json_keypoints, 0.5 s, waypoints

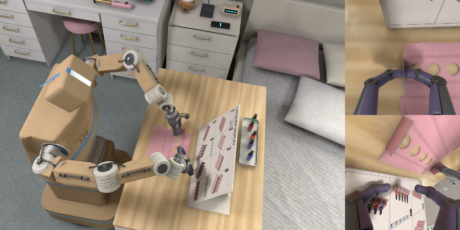R 620 -79 64, 23 61 -76, -56 72 41, 48, tips 0 -32 130, 0 32 130. L 558 105 13, 34 2 -94, 0 -100 -2, 0, tips 0 9 130, 0 -4 131. Base. Camera 586 -772 1404, -5 57 -82, 99 16 5
{"right": {"points": [591.9, -152.4, 155.2, 638.8, -103.9, 50.4, 600.8, -55.1, 77.8], "thumb": [0.0, -32.0, 129.8], "index": [0.0, 32.1, 130.4]}, "left": {"points": [517.0, 103.0, 125.8, 558.1, 94.8, 12.9, 558.2, 114.8, 13.3], "thumb": [0.0, 9.3, 129.9], "index": [0.0, -3.9, 130.6]}, "base": [0.0, 0.0, 0.000]}

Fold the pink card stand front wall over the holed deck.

{"right": {"points": [586.9, -156.8, 117.1, 634.3, -108.7, 12.3, 597.0, -59.6, 39.7], "index": [0.0, 32.5, 130.5]}, "left": {"points": [500.5, 103.2, 136.9, 554.9, 95.3, 29.8, 555.0, 115.3, 30.2], "thumb": [0.0, -1.4, 123.3], "index": [0.0, 13.0, 118.9]}, "base": [0.1, -0.1, 0.000]}
